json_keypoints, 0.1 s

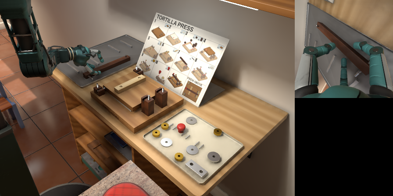R 477 202 44, 67 -8 -74, -73 14 -67, 54, tips 0 -34 152, 32 18 153, -30 17 153. Base. Camera -172 -780 723, 57 55 -61, 69 -72 -1
{"arm": {"points": [397.0, 210.9, 132.4, 504.2, 196.4, 68.8, 450.7, 206.9, 19.0], "thumb": [0.0, -34.0, 152.3], "index": [31.9, 18.4, 152.7], "middle": [-30.0, 17.3, 152.8]}, "base": [0.0, 0.0, 0.000]}

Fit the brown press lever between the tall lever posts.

{"arm": {"points": [414.2, 209.8, 151.9, 513.0, 191.8, 76.9, 456.6, 207.3, 34.0], "thumb": [0.0, -34.1, 152.3], "index": [30.3, 17.1, 152.3], "middle": [-29.8, 17.5, 152.9]}}
